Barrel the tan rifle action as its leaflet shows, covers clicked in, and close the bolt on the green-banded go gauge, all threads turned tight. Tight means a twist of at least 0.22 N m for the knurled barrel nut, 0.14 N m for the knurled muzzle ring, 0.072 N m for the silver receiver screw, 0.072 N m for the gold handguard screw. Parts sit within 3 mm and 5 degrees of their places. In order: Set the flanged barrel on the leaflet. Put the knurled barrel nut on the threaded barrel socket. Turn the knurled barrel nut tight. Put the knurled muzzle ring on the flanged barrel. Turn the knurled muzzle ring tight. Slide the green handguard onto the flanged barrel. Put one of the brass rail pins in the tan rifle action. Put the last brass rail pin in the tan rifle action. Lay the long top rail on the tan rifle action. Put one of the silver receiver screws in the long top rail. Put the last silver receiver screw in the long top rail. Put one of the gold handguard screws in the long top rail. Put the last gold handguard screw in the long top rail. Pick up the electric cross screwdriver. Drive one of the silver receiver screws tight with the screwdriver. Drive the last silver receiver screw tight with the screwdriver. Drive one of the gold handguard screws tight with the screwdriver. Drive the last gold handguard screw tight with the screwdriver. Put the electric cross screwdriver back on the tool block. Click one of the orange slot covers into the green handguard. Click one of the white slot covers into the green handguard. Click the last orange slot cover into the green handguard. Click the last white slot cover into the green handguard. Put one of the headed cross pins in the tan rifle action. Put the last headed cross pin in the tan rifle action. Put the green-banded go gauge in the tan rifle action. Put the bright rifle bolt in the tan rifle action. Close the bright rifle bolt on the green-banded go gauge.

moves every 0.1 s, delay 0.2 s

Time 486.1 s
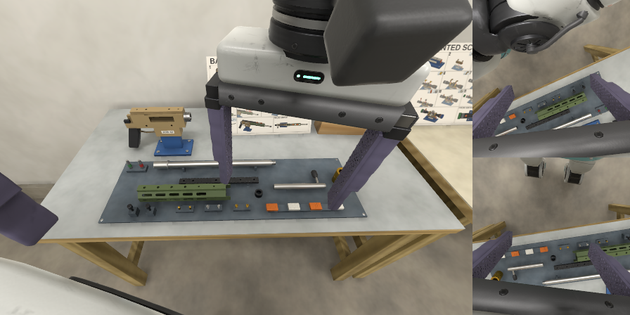C547 R513556286500600500404500529128e585504271 L445539270500600500404500528128e377492246 E516547

hold
B500500504
B501500513
B502500525
B502500537
R499500500 L499500500 B503500548
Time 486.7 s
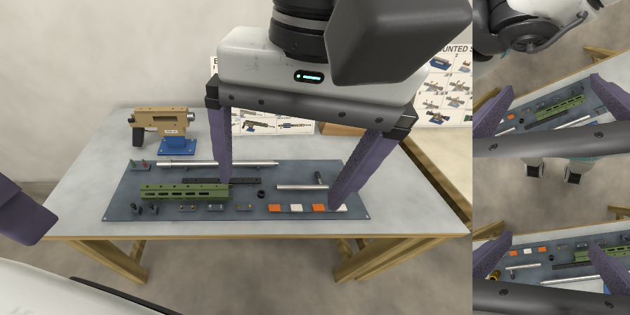C547 R513556286500600500404500529128e585504271 L445539270500600500404500528128e377492246 E516547

L499500499 B503500558
B504500565
B504500570
B505501573
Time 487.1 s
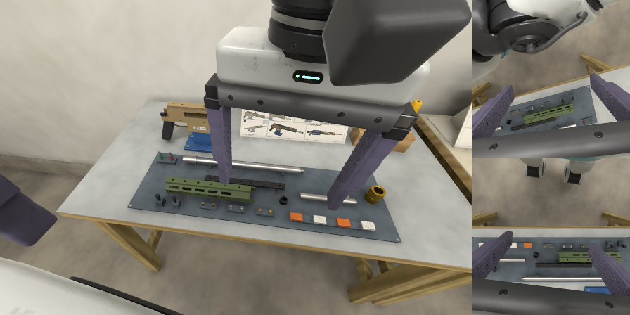C547 R513556286500600500404500529128e586504268 L445539270500600500404500528128e377492248 E516547

B505501575
R499500501 B504500573
B504500570
B504500564
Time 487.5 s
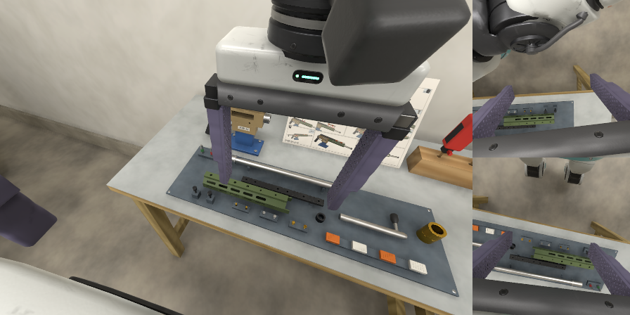C547 R513556286500600500404500529128e587504268 L445539270500600500404500528128e378492249 E516547

B503500557
B503500548
R501500499 B502500537
B501500525
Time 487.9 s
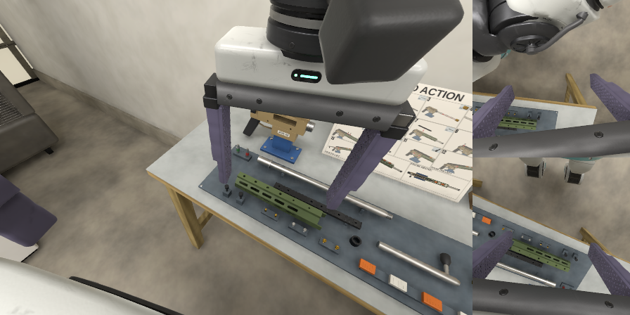C547 R513556286500600500404500529128e586504269 L445539270500600500404500528128e377492247 E516547

B501500512
L501500500 B506500503
R501500500 L501500501 B518500500
B534500500
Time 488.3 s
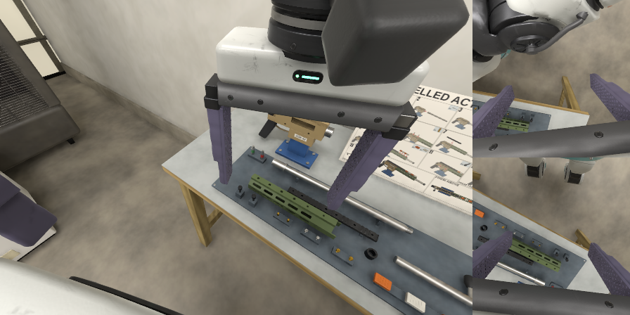C547 R513556286500600500404500529128e585504271 L445539270500600500404500528128e377492246 E516547

B545500500
B548500500
B542500500
B529500500
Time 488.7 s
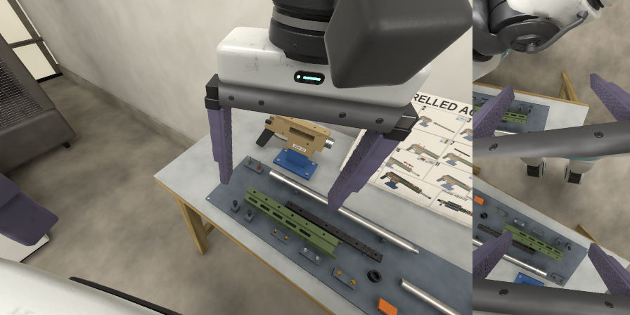C547 R513556286500600500404500529128e585504270 L445539270500600500404500528128e377492245 E516547

B512500499
B501500491
B499500476
B501500460
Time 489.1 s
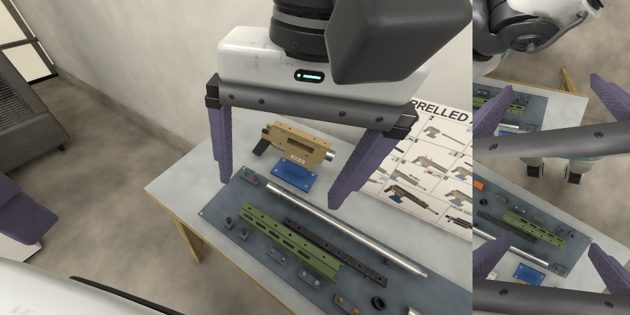C547 R513556286500600500404500529128e585504271 L445539270500600500404500528128e377492245 E516547

B503500447
B504500438
R501500499 L501500500 B504500435
B504500437
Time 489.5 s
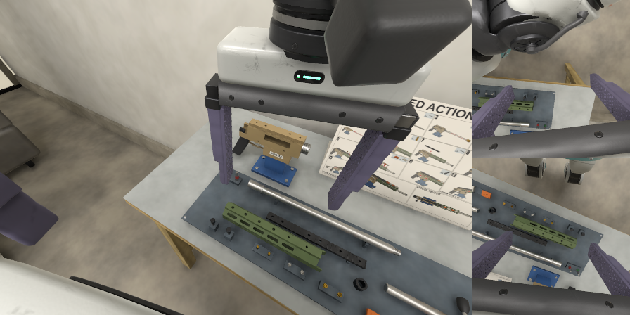C547 R513556286500600500404500529128e584504273 L445539270500600500404500528128e376492242 E516547

B504500443
B503500454
L499500499 B502500469
R499499500 B501500486
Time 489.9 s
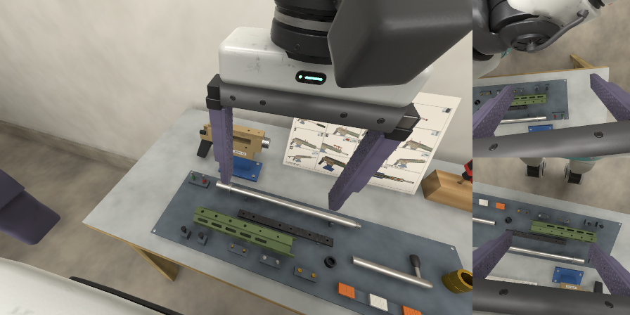C547 R513556286500600500404500529128e584504272 L445539270500600500404500528128e376492243 E516547

hold
R499500500 L499500500
hold
hold
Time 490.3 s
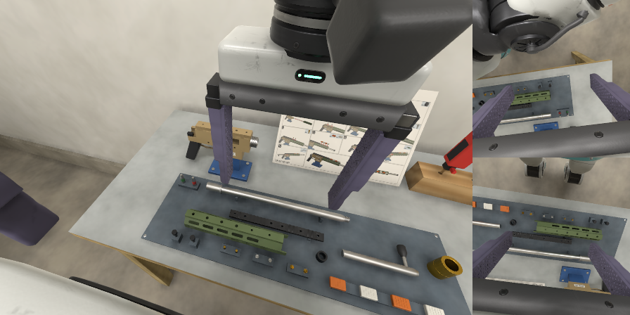C547 R513556286500600500404500529128e586504271 L445539270500600500404500528128e377492246 E516547

E499500
E486503
E460507
E433512
E420514
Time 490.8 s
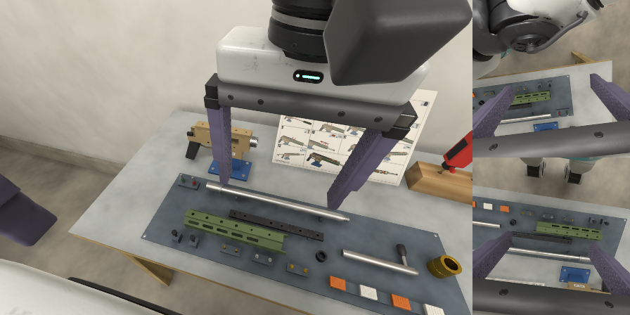C547 R512556286500600500404500527128e585504272 L444539269500600500404500527128e377492244 E515547

E429512
hold
hold
hold
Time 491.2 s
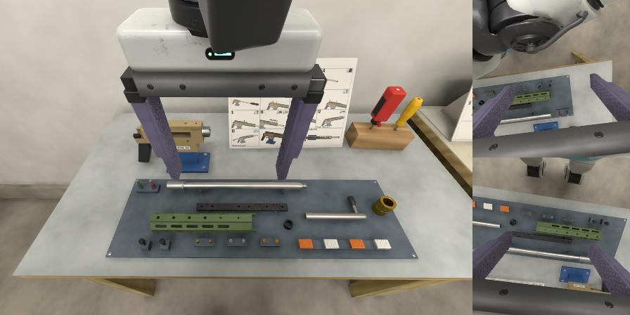C550 R495555288500600500400500498128e568503296 L435538252500600500400500497128e378491208 E498550

hold
hold
hold
hold
hold
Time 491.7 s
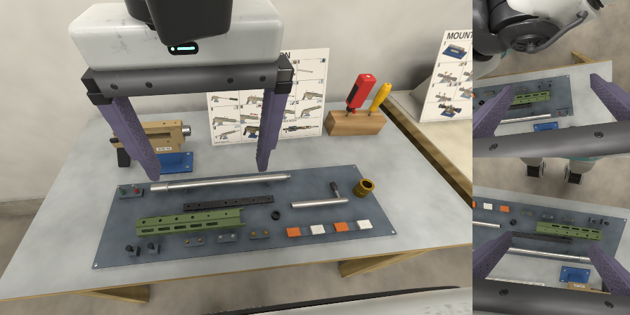C551 R491555288500600500400500491128e563502301 L433538247500600500400500490128e380491199 E494551

R499501501500499500500
R498502503500497501500
R497504507499493502500
R496507510499490503500
R496510512499488503500e504510504
R495511515499485504500e505509503
